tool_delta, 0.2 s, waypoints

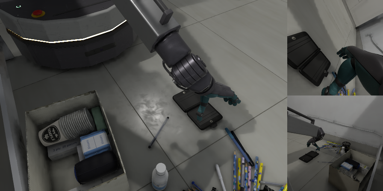R 223 557 399, 15 95 -26, 84 2 54, 93, tips 15 -18 118, 21 112 114, 4 113 119, -13 113 115, -29 109 93. Camera 622, -2 77 64, 100 2 0

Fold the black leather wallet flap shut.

R509500527500500502500t500500500i500499500m500501500r500501500l500500500
